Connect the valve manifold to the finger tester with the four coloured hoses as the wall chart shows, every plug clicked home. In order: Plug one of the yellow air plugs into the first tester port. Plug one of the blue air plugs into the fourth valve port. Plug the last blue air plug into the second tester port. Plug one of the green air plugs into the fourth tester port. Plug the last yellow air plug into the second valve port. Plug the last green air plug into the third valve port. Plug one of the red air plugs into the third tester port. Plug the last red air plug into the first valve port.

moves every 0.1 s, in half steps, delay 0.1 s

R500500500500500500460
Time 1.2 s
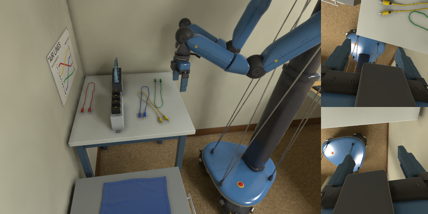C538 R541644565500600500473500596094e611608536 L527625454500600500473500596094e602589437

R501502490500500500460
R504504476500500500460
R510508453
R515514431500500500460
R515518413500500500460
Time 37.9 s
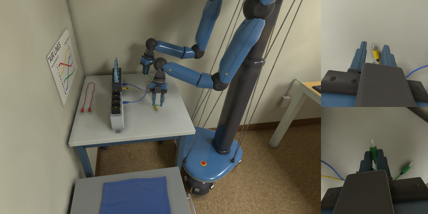C538 R477670564480597515561500580013e567629570 L502673476498596474400500509034e581628471

R435500502500442500500 L490516547502454500500
R435504500500440500500 L491518538502468500500
R437508499500442502500 L495514527500482500500
R444518496500444502500 L499508514500492502500
R452524493500448500500
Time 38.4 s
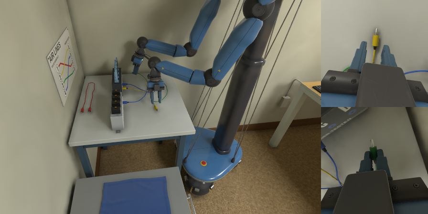C538 R459672564474597503510500600013e555626570 L500677486506596474403500477034e572625475

R456524492500462500500
R460520493500476502500
R470512493500488502500
R481504495500496500500
R491500497
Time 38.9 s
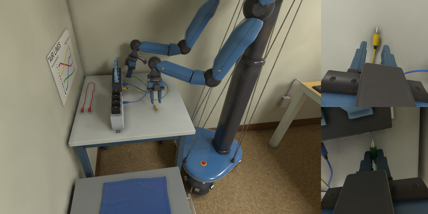C538 R449677562474597496483500599013e544622570 L500677486506597475403500477034e573625475

hold
hold
hold
hold
R496500501
R490498500
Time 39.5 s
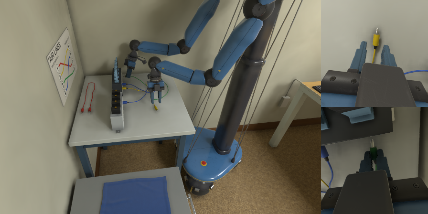C538 R448677562475597496483500599013e543621570 L500677486506597475403500477034e573625475

R486498499
R485500497
R483500495
R479498498
R475498496
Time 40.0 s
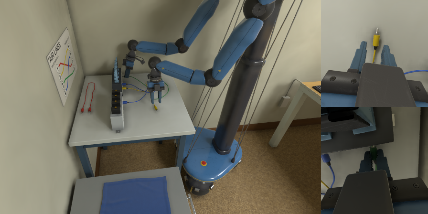C538 R445677561475597496483500599014e539620570 L500677486506597475403500477034e573625475

R475498496498500502500
R475500496
R475500496
R486500499
R492500499
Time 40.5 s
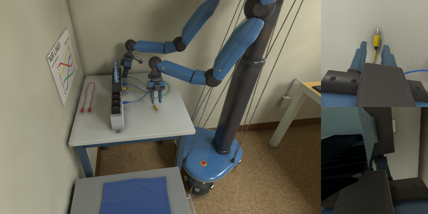C538 R442677561476597495483501599014e535617569 L501676486505597475403499477034e573625475

R498500500
R502498502
R504498501
hold
hold
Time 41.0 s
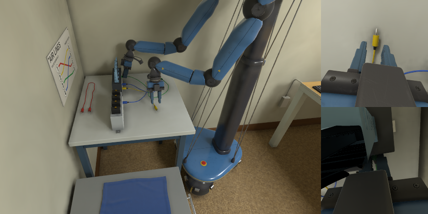C538 R442677561475597495483500599013e537619569 L500677486506597475403500477034e572625475

R500498500500500500519 L500508498500496500488
L499520496500492500500
R500498500 L499532496500490500500
R500500500 L499536494500490500500
L499526494502494500500
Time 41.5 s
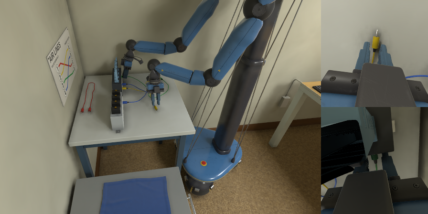C538 R442677561475597495483500599030e537619569 L500680485507597475404500473022e572625475

L499514496
hold
hold
L502500502500500500479
hold
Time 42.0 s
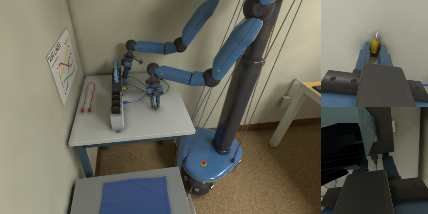C538 R442677561475597495483500599032e537619569 L500685484508597476405500470022e571625475

L500500500
hold
hold
hold
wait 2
R506488501500504500500 L500486500500504500500
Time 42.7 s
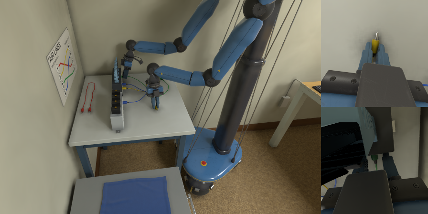C538 R442677561475597495483500599032e537619569 L500685485508597476405500470014e571625475

R515476503500508500500 L500472498500510500500
R529466505500518500500 L495460493500524500500
R543462504500528502500 L487452486500536500500
R558474504500542502500 L477454476498548500500
R565488502500552500500 L470464467498558500500
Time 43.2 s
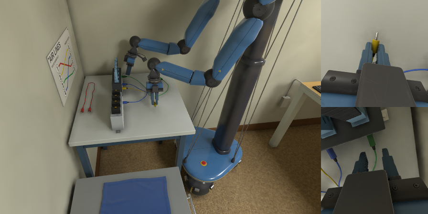C538 R450669562473596500500500600032e543622569 L497676482502597475400500491014e572625475

R569498502500558500500 L465474462500562500500
R571504501500562500500 L461478462500562500500
R573506501500562500500 L460486460500562500500
R573504501502562500500 L460494460500564500500
R575504499502562500500 L460498460500564500500
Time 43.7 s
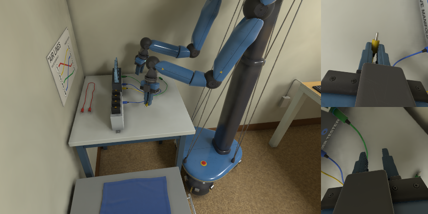C538 R470669562477596514554501584032e559627569 L487670472488597478412500548014e572626472

R575506499502562502500 L460500460498564500500
R575506500502562502500 L459504463498564500500
R575504500500562500500 L460508469500562500500
R575504499500560500500 L461516477500560500500
R575508497502558500500 L461524485500556502500
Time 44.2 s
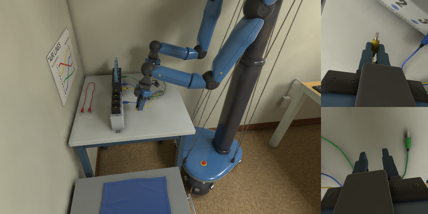C538 R490671562488596526592501540032e571629570 L476671462478597488455501589014e569625468

R571516497502550498500 L462526491500544502500
R563524499500540498500 L462520493500530500500
R546524498500526500500 L471512495500514500500
R530520499500514500500 L479504498
R514512499 L490500500
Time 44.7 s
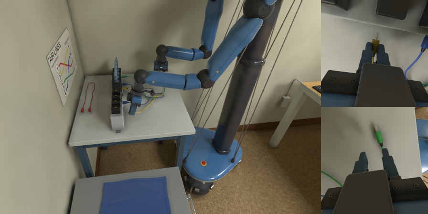C538 R507676561499595530600500504032e581630573 L466677460475597495483500599014e561622465

hold
hold
hold
L497500496
L491500496500502500500
L487500496
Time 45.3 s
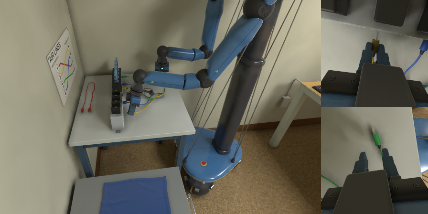C538 R508677561499596530600500502032e582630573 L465677460475597495483500598014e560621465

L485500497
L483498497
L481498495
L477500494
L475500494
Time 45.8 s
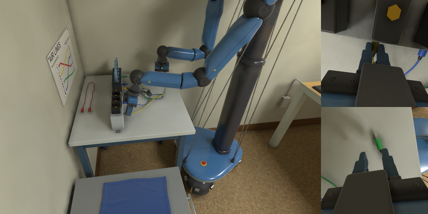C538 R508677561499596529600500502032e582630573 L462677459475597496484500599014e556619465

R498500500 L475498494
L473498495
L485498497
L493498497
L500498498
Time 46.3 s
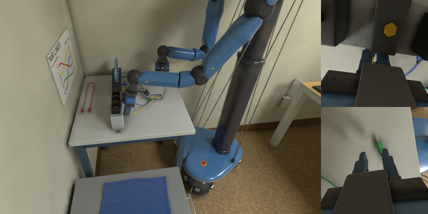C538 R508676561499596529600500502032e582630573 L460677459477597496484500599014e553617464

L504498499
hold
hold
hold
R504500499500496500500 L502498500500500500520
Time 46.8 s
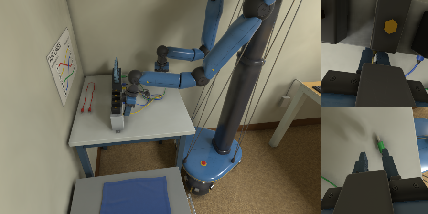C538 R507677561499596529600500502032e582630573 L460677459475597496484500599014e555618465

R509500496500492500500 L500498500
R517500495500486500500
R521498494500482500500
R517498495500484500500
R512500498500488500500 L502498500
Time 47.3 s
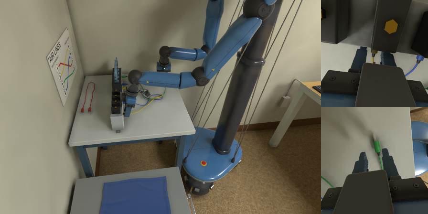C538 R511677560496596529599500512032e585630575 L460677459475597496484500599034e554618465

R508502499 L506490501
L514478501
R500498500 L524462496
L532450486
L535450467
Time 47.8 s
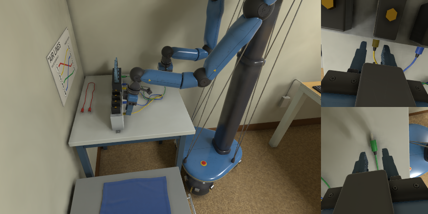C538 R512677560495596529598500518032e588630576 L462673459475597496484500599034e558620465

L533454449
L533460437
L533462433
L533464435
L530466442
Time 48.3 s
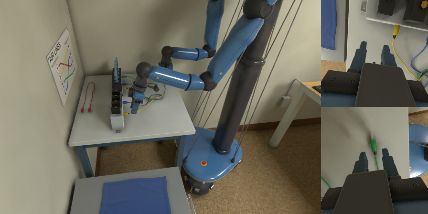C538 R512677560495596529598500517032e587630576 L472660445475597496484500599034e564622460

L522472455
L513482471
L506492487
hold
hold
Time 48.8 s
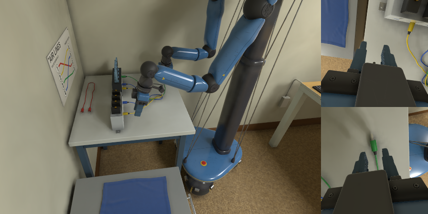C538 R512676560495596529598500517032e587630576 L477654434475597496484500599034e565623457

R500510502500500500489
R499522506
R498532511
R498536511500498500500
R499528508
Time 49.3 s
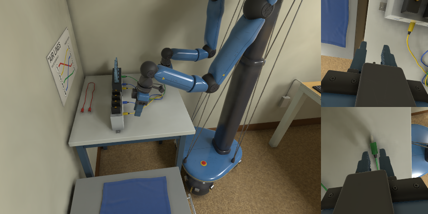C538 R512681561495596529598500517021e588630576 L477654434475597496484500599034e565623457

R499514504
R500506502
hold
hold
R500498500500500500478
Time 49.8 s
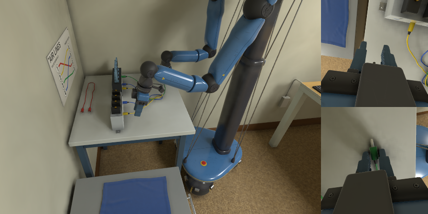C538 R512685562495596529598500518021e589630576 L477654434475597496484500599034e565623457

hold
hold
hold
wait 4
R500488500500498500500
R499474496500494500500
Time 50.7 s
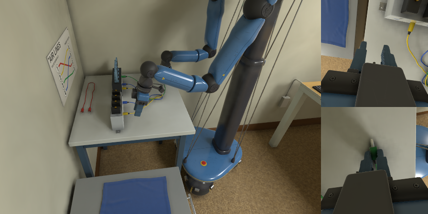C538 R512685562495596529598500518013e589630576 L477654434475597496484500599034e565623457

R493460483500488500500
R483454464500480500500
R473460440500468500500
R463470417500460500500
R458478406500456500500
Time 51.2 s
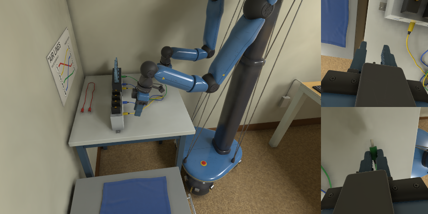C538 R508675554490595528594500534013e584630574 L477654434475597496484500599034e565623457

R456480402500454500500
R456482402498454498500
R458484402498454498500
R458490402498454500500
R457496400498454500500
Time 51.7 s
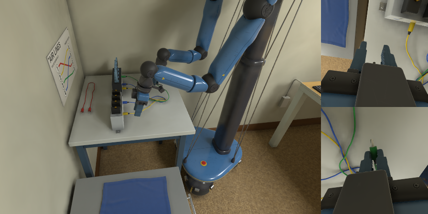C538 R496670528480596521571499571013e570629564 L477654434475597496484500599034e565623457

R457500400498454500500
R457500400498454502500
R457500400498454500500
R457500400500454500500
R459500400500454500500
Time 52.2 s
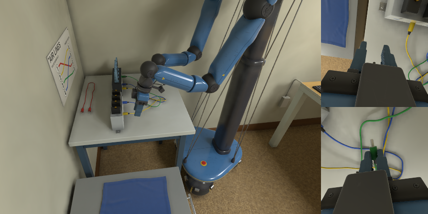C538 R484670500472596510534500594013e557624550 L477654434475597496484500599034e565623457

R458502404498454500500
R454512415498456500500
R451522434498460500500
R450528458498468500500
R450528481498480500500
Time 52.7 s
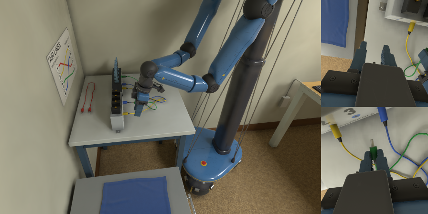C538 R472673476471596499493499600013e544613534 L477654434475597496484500599034e565623457

R462518493498490500500
R477506498
R490502500
hold
hold
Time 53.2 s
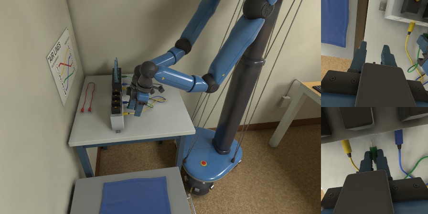C538 R463677473471596495483500598013e537606530 L477654434475597496484500599034e565623457

hold
R494500501
R490500500
R487500498
R485498497
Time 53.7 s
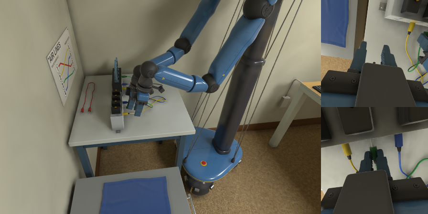C538 R462677473471596495483500599013e536605530 L477654434475597496484500599034e565623457

R483498497
R479498498
R475498496
R473500497
R473500497
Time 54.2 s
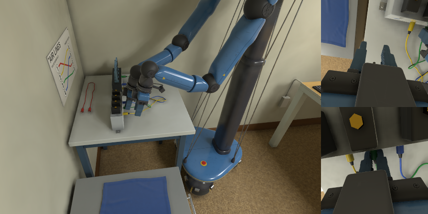C538 R459677472472596495483500599013e532600527 L478653434475597496484500599034e565623457

R475498496
R484498499
R490498500
R496498501
R502498502
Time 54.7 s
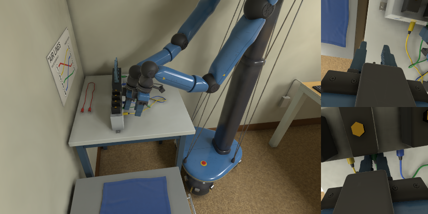C538 R458677472472596495483500599013e530598526 L478654434475597496484500599034e565623457

hold
hold
hold
R500498502500502502520
R498498502
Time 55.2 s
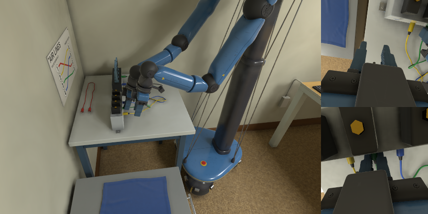C538 R458677472471596495483500599013e532600527 L477654434475597496484500599034e565623457

R498498502500500500500
hold
hold
R502498500
R506490499
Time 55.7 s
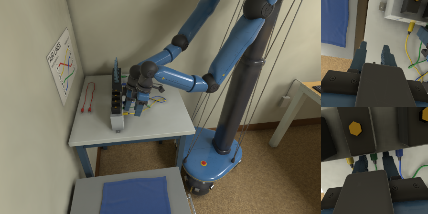C538 R458677472471596495483500599033e532600527 L477654434475597496484500599034e565623457

R514480501
R525462504
R536446506
R542442509
R542448509
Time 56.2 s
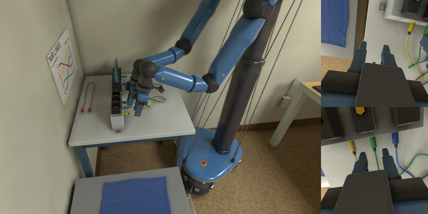C538 R464667473471595495483500599033e537607531 L477654434475597496484500599034e565623457

R532460506
R521474502
R510488500
hold
hold
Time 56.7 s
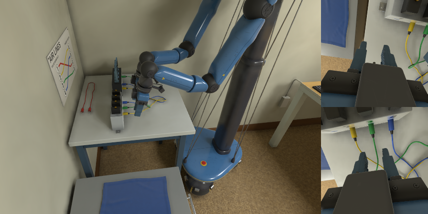C538 R470659474471596495483500599033e543612534 L477654434475597496484500599034e565623457

hold
B500500505
B501500514
B503500523
B504500532
B505499541
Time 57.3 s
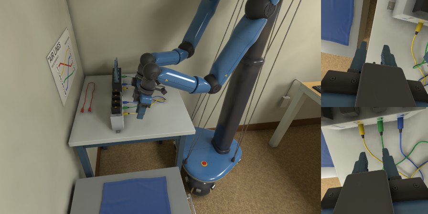C538 R472659467471596493478500598033e542612531 L481653428475597494479500598034e567623455

B506499549
B507499557
B507499563
B508499569
B508499573
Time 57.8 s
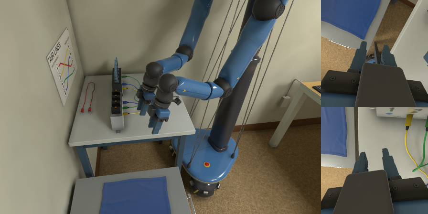C538 R483660439473596488458500591033e538612517 L501654402477597489459500591034e578623448

B509499577
B509499579
B510500580
B509500580
B509499578
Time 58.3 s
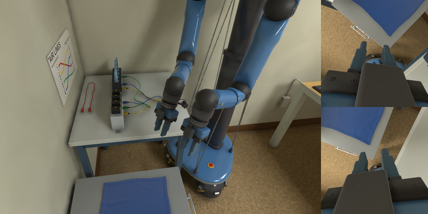C538 R509659404478596480433500574033e538612496 L536654374481597483434500575034e596623441

B509499575
B509499572
B507499568
B507499562
B506499555
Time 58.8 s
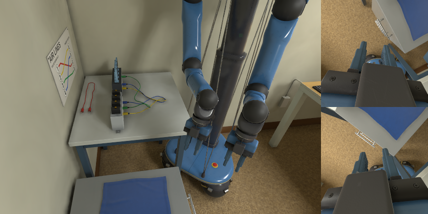C538 R541660380484596475415500553033e544612476 L575654359486597479416500554034e615623440

B505499547
B504500538
B504500530
B503499521
B501499511
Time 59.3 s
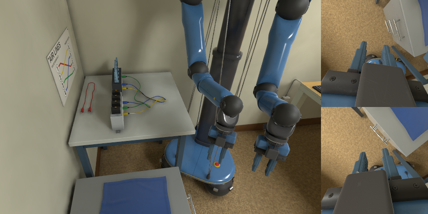C538 R561659371488596473408500540033e550612465 L598654356490597477408500540034e626623441

hold
hold
hold
hold
hold
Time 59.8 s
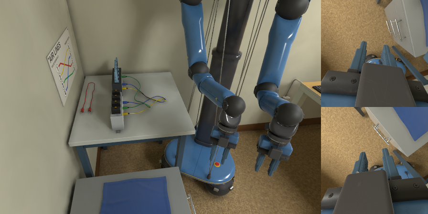C538 R562659371489596473408500539033e551612464 L600654356490597477408500539034e627623442

hold
R500510500e500510500 L500510500e500510500
R500526500e500526500 L499526501e500526500
R499540501e500538500 L501540501e500538500
R500544500e500542500 L500544500e501542501
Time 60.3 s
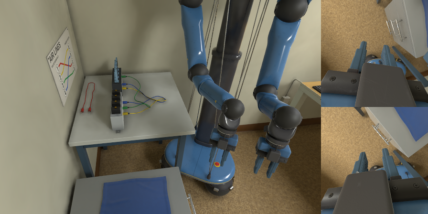C538 R562664371489596473408500539033e551614464 L599658356490597477408500539034e627625442

R500544500e500542500 L500544500e500542500
R500534500e500540500 L500534500e499540499
R501518501e500526500 L500516500e500526497
hold
R500498500
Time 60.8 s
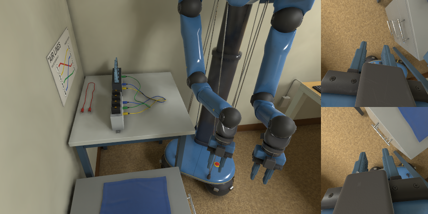C538 R562672371489596473408500539033e551625465 L599666356490597477408500539034e627636442

hold
hold
hold
E489503
E464510
E430519
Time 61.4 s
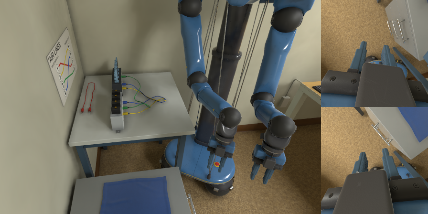C538 R562672371489596473408500539033e551625464 L599666356490597477408500539034e627635442

E399527
E379532
E373534
E384531
E409524
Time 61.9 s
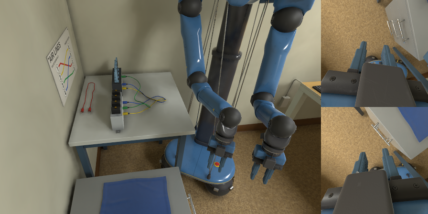C538 R562672371489596473408500539033e551625464 L599666356490597477408500539034e627635442

E445515
hold
hold
hold
hold
